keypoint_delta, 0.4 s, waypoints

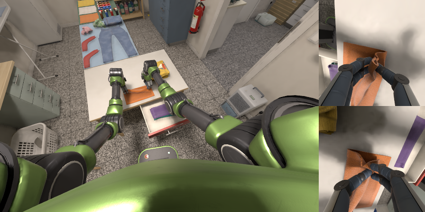R -95 759 570, 5 97 -26, 65 -23 -72, 0, tips 0 -8 144, 12 4 146, -12 4 145. L -289 768 527, 11 97 -20, -42 23 88, 0, tips 0 9 145, 12 -7 147, -12 -7 147. Base. Head -9 63. Camera 1634, 0 89 45, 100 0 0

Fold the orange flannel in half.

R501502498502499496502499496t500524485i500479488m500484491 L501501498501500497501500497t500471483i500523487m500523487 B500500500
